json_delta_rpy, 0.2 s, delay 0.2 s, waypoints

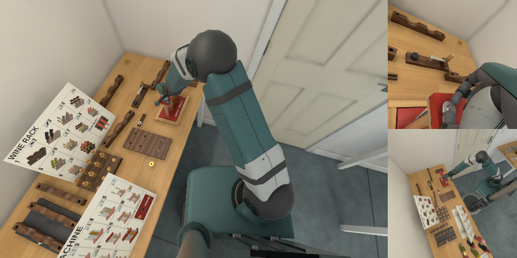R 529 363 191, 0 0 -100, 81 59 0, 6, tips 18 33 106, 18 64 108, 6 44 64. Base. Head 4 64. Camera 2 177 929, 44 3 -90, 6 -100 0

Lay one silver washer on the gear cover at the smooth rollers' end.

{"arm": {"position": {"x": 0.1, "y": -0.2, "z": -8.1}, "rotation": {"roll": -0.2, "pitch": 0.0, "yaw": 0.3}, "grip": 0.00, "thumb": {"thumb_x": 0.4, "thumb_y": 3.1, "thumb_z": -1.4}, "index": {"index_x": 0.6, "index_y": -2.6, "index_z": -1.6}, "middle": {"middle_x": 0.0, "middle_y": 0.4, "middle_z": 0.5}}}
